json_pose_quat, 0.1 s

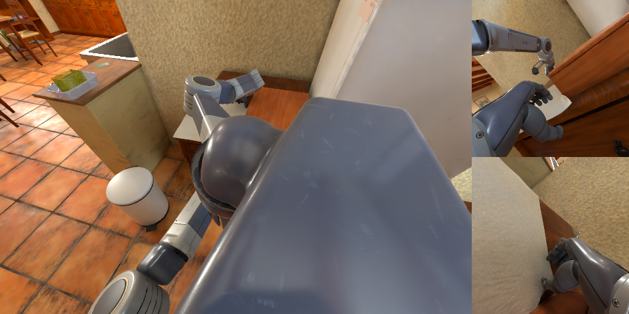R 233 -862 17, -14 -33 -94, 78 -62 10, 35, tips 13 22 125, 21 72 126, 4 72 125, -12 73 122, -28 75 109. L 190 -533 32, 10 -59 -80, -14 79 -60, 60, tips 15 -9 124, 21 -84 125, 4 -84 125, -13 -85 121, -28 -87 109. Camera 53 -76 536, 17 -62 -76, -96 -27 0
{"right": {"position": [0.233, -0.862, 0.017], "rotation": [0.120, 0.889, 0.422, -0.134], "gripper": 0.035, "thumb": [0.013, 0.022, 0.125], "index": [0.021, 0.072, 0.126], "middle": [0.004, 0.072, 0.125], "ring": [-0.012, 0.073, 0.122], "little": [-0.028, 0.075, 0.109]}, "left": {"position": [0.190, -0.533, 0.032], "rotation": [0.026, -0.084, 0.945, -0.316], "gripper": 0.060, "thumb": [0.015, -0.009, 0.124], "index": [0.021, -0.084, 0.125], "middle": [0.004, -0.084, 0.125], "ring": [-0.013, -0.085, 0.121], "little": [-0.028, -0.087, 0.109]}}

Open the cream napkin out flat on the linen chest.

{"right": {"position": [0.232, -0.863, 0.018], "rotation": [0.119, 0.884, 0.430, -0.137], "gripper": 0.041, "thumb": [0.017, 0.015, 0.126], "index": [0.021, 0.073, 0.126], "middle": [0.004, 0.072, 0.126], "little": [-0.027, 0.075, 0.110]}, "left": {"position": [0.190, -0.535, 0.031], "index": [0.022, -0.083, 0.125], "little": [-0.028, -0.086, 0.110]}}
